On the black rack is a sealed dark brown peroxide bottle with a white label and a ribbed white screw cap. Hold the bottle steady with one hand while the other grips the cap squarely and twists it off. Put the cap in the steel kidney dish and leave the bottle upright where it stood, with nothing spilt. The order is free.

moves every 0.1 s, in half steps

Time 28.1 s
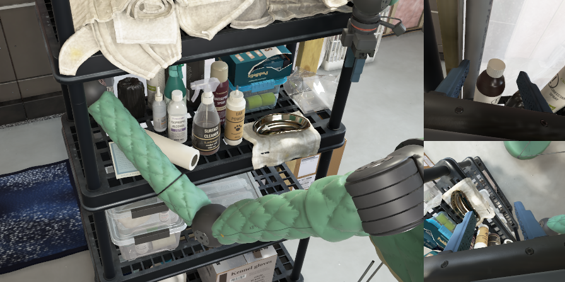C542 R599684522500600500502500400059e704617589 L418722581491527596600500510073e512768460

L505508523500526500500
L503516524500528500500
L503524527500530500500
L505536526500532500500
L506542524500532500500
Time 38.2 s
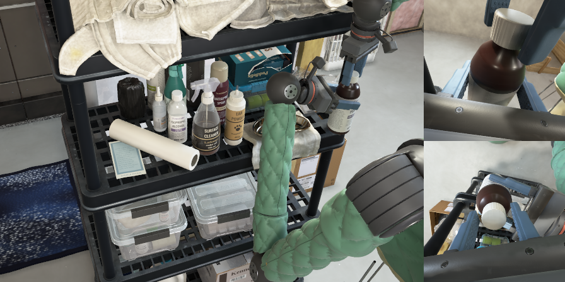C542 R600689522500600500431499427038e705609585 L604705523593528523524500403063e552797446

R499496496501500499462e497502503
Re497508506
hold
R500498494500498500500
R499498496500474500500
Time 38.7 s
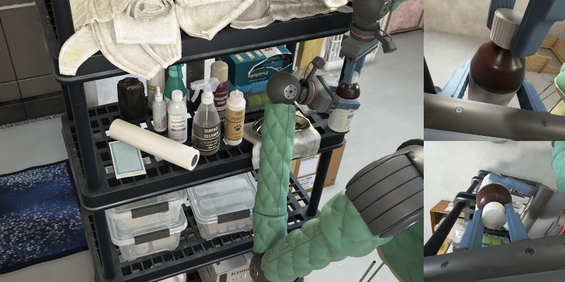C542 R599689522500600500431500427032e705609585 L604705523593528523524501403063e552797446

R499498496500444500500
R499498496500418500500e495544524
R500496497500400500500
R499496496500392500500e492550524
R499498496500390500500
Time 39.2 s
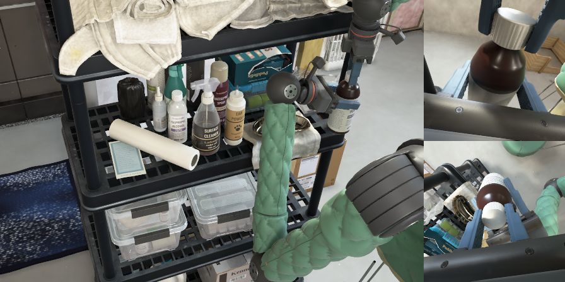C542 R599689522500600500503500400032e703619590 L604705523593528523524501403063e552797446

R500496494500390500500e494550522
R499496496501394501500
R499496496503392500500
R499498496501392499500e490548518
R499498496500392500500
